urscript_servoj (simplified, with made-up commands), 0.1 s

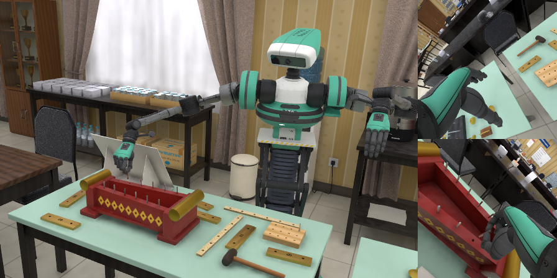R joints -5 70 10 58 99 -49 -42, 410 -688 183, 5 1 -100, 100 -5 5, 0, tips 19 37 106, 19 54 108, 7 44 65, -10 42 57, -22 41 52. L joints 43 82 -22 123 80 -74 24, 437 300 414, -1 0 -100, -97 24 1, 96, tips 15 12 123, 21 -106 124, 4 -106 125, -13 -107 122, -28 -104 102. Torso joints 324. Base. Camera 1902 -36 867, -94 -18 -30, -20 98 4
right: servoj([-0.0800, 1.2268, 0.1782, 1.0133, 1.7213, -0.8633, -0.7409])
right: rq_move(255)
right: set_thumb([0.019, 0.037, 0.106])
right: set_index([0.019, 0.054, 0.108])
right: set_middle([0.007, 0.044, 0.065])
right: set_ring([-0.010, 0.042, 0.057])
right: set_little([-0.022, 0.041, 0.052])
left: servoj([0.7472, 1.4368, -0.3890, 2.1546, 1.4009, -1.2998, 0.4141])
left: rq_move(0)
left: set_thumb([0.015, 0.012, 0.123])
left: set_index([0.021, -0.106, 0.124])
left: set_middle([0.004, -0.106, 0.125])
left: set_ring([-0.013, -0.107, 0.122])
left: set_little([-0.028, -0.104, 0.102])
set_torso([0.324])
set_base([0.000, 0.000, 0.0000])

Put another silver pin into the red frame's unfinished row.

right: servoj([-0.1326, 1.2181, 0.2169, 1.0372, 1.7213, -0.8414, -0.7434])
right: set_thumb([0.019, 0.041, 0.105])
right: set_index([0.019, 0.050, 0.106])
right: set_little([-0.021, 0.041, 0.052])
left: servoj([0.7477, 1.4355, -0.3892, 2.1541, 1.4001, -1.3008, 0.4139])
set_base([0.000, 0.000, -0.0001])
